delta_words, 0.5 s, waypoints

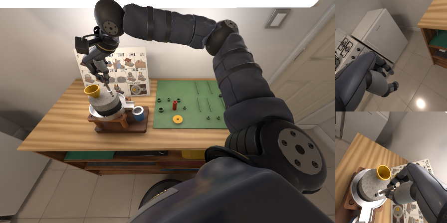R -249 265 369, -3 100 2, -96 -3 27, 0, tips 15 37 125, 16 56 126, 6 44 63, -10 42 56, -22 41 51. L -555 353 -145, 1 100 1, 88 0 -47, 10, tips 15 -29 124, 15 -64 126, 7 -44 74, -10 -40 66, -21 -40 60. Base. Head -34 52. Camera 552, 0 78 62, 100 0 0

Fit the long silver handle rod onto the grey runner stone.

R right 2 down 4 near 1t502514495i502486495m500500500r500500500l500500500 L right 1 close 1t500500500i501500500m500500500r500500500l500500499 B500500500
